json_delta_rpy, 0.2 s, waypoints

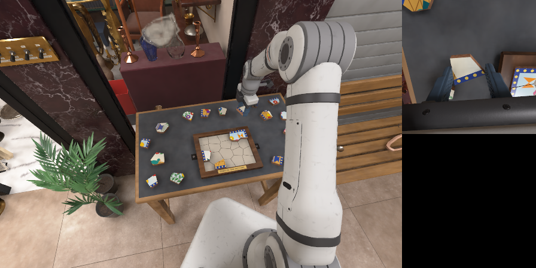R 591 260 72, 1 0 -100, -73 -68 -1, 47. Base. Head 26 57. Camera -13 182 739, 49 24 -84, 44 -90 0

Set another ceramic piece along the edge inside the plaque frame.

{"arm": {"position": {"x": -20.6, "y": -11.8, "z": -0.3}, "rotation": {"roll": -0.1, "pitch": 0.3, "yaw": 19.8}, "grip": 0.38}, "base": {"forward": 0.1, "left": 0.0, "turn_left": 0.0}, "head": {"pan": -0.2, "tilt": 0.0}}
